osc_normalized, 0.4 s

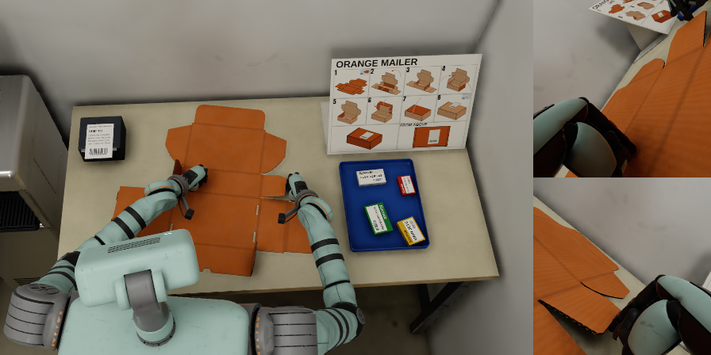R 560 -237 25, 30 24 -92, 93 15 34, 0, tips 17 37 68, 15 40 104, 5 37 63. L 571 6 12, 30 -18 -94, -79 50 -35, 0, tips 17 -37 67, 14 -40 105, 5 -37 63. Base. Camera -238 -185 1572, 47 1 -88, 6 -100 3

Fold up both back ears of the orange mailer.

[0.007, 0.098, 0.152, 0.291, 0.077, 0.060, 1.00, 0.000, 0.000, 0.000, 0.000, 0.000, 0.000, 0.000, 0.000, 0.000, -0.002, 0.002, 0.001, 0.000, 0.000, 0.000, 1.00, 0.000, 0.000, 0.000, 0.000, 0.000, 0.000, 0.000, 0.000, 0.000, 0.000, 0.000, 0.000]
